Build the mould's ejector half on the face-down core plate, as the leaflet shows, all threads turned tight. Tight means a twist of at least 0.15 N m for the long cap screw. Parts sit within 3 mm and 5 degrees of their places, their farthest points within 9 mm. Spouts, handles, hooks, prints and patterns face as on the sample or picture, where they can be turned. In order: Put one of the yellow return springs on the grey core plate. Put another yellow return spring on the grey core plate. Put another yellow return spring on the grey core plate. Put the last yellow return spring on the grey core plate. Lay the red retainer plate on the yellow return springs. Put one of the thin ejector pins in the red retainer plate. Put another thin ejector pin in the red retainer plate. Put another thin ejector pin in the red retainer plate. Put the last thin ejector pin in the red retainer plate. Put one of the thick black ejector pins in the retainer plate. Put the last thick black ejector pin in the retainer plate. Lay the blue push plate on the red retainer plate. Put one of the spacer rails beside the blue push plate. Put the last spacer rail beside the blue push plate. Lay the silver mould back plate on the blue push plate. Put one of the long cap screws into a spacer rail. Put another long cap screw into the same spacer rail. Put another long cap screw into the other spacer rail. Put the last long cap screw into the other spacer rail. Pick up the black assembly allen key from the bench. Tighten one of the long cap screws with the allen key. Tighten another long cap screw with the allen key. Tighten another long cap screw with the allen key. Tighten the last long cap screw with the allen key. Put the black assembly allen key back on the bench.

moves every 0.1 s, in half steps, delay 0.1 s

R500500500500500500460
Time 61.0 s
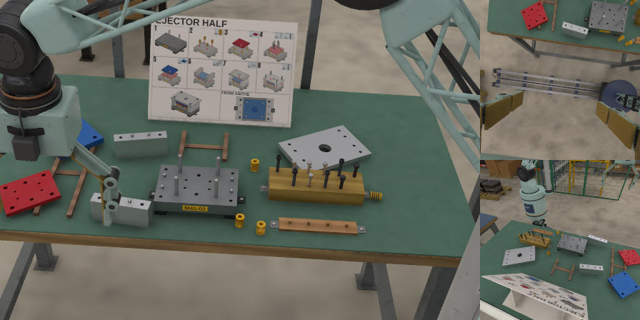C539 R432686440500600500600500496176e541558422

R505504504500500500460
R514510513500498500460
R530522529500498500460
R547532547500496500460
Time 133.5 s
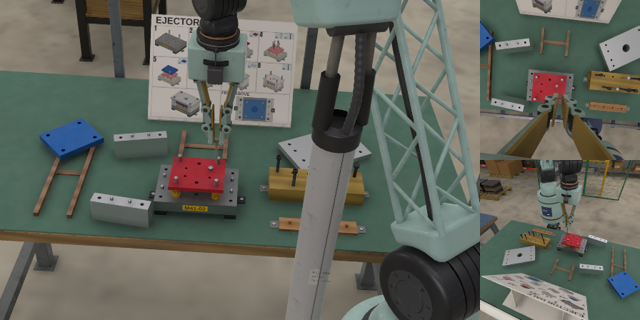C539 R498713539501600500600499494010e542539475

R491502496
hold
R500502500
hold
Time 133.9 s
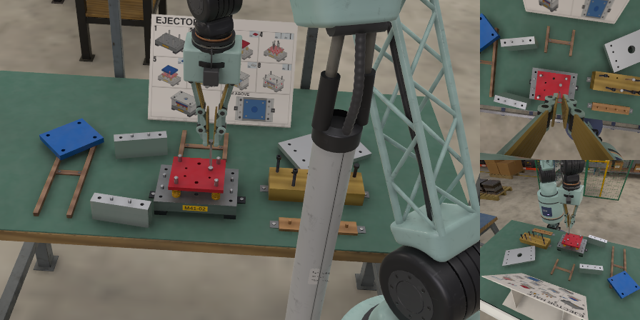C539 R497713538500600500600500496010e541539475

hold
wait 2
R499514498
R499526498
R499538498
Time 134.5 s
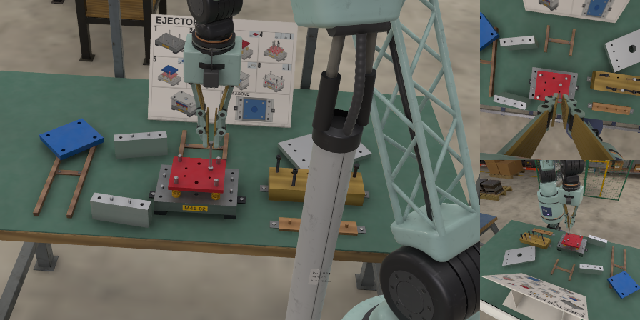C539 R497716538500600500600500496010e540540476

R498536497
R500530496
R501518497
R502510499
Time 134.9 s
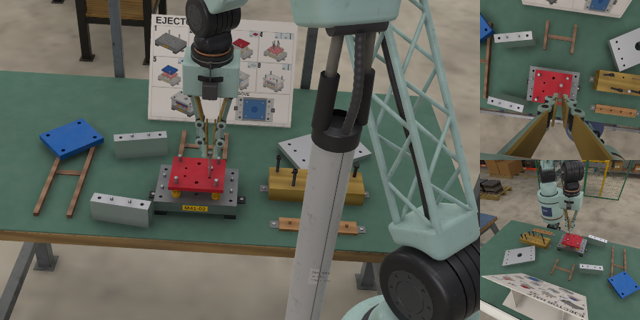C539 R497722538500600500600500496010e538543479

R501508502
hold
hold
hold
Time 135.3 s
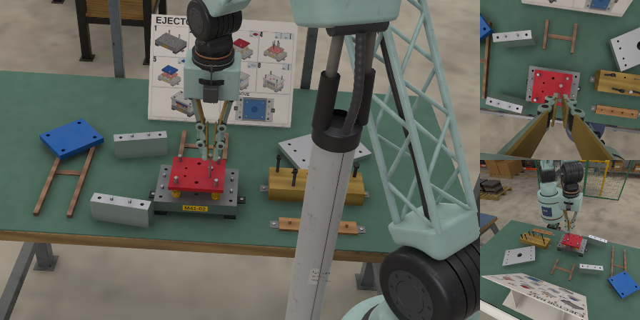C539 R497723538500600500600500496010e537543480

hold
R500510500
R500522500
R500542500
R499552498
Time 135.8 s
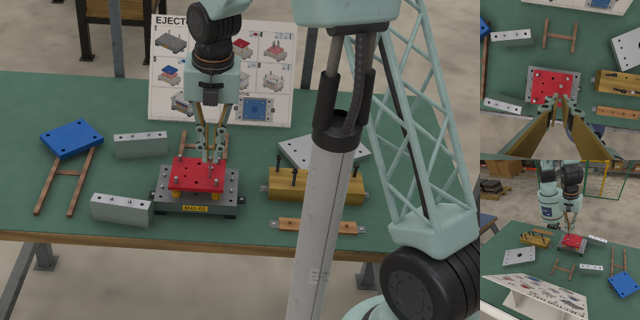C539 R497727538500600500600500496010e535546483

R500556500
R500548500
R500534500
R502520499
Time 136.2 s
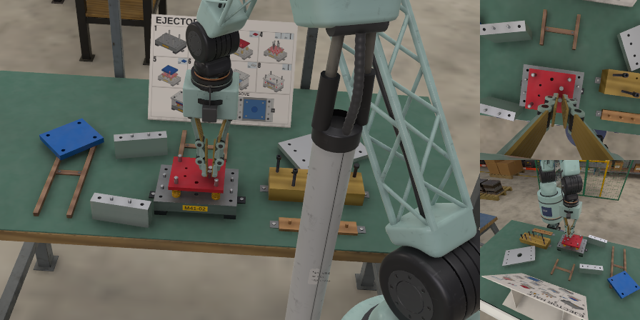C539 R497737538500600500600500496010e531551489

R500510500
hold
hold
hold
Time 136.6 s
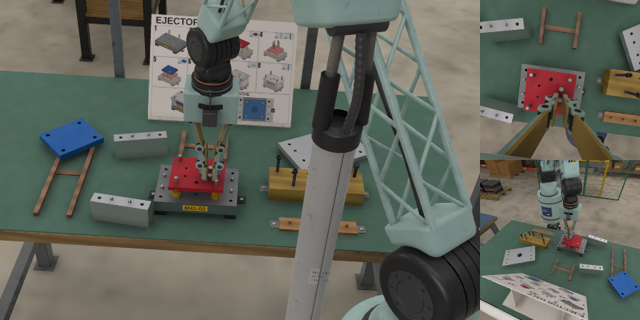C539 R497738538500600500600500496010e531552489

R500500500500500500510
hold
hold
hold
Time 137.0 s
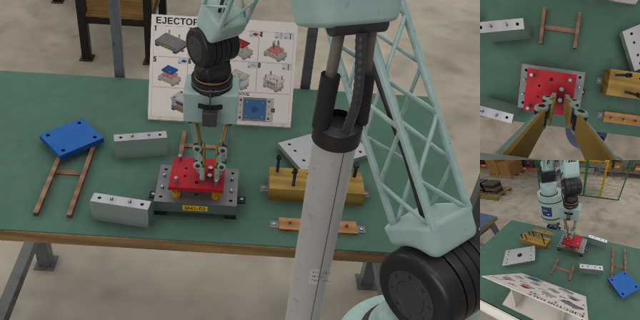C539 R497738538500600500600500496021e531552489

hold
R500498500
R500496500
R500486500
R502474499500498500500
R512466500500494500500
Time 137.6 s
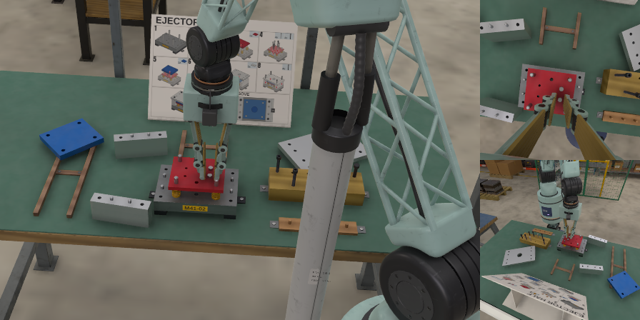C539 R496736538500600500600500496021e532550488

R527466503500488500500
R552478507500480500500
R577488509500474500500
R595496513500472500500
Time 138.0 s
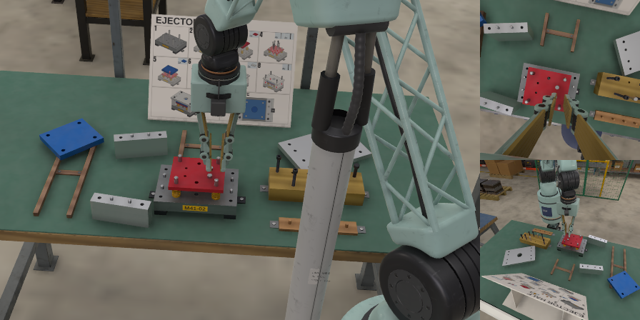C539 R504731538500600501600500507021e540546486

R604494513499470498500
R608492512499468498500
R608496512499468498500
R608496512501468497500
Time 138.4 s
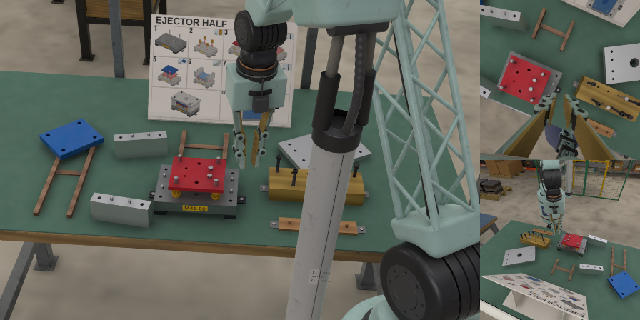C539 R525729541498600500596502529021e553543488

R606494513500468496500
R606496513502466495500
R601506512500468496500
R586524509500470496500
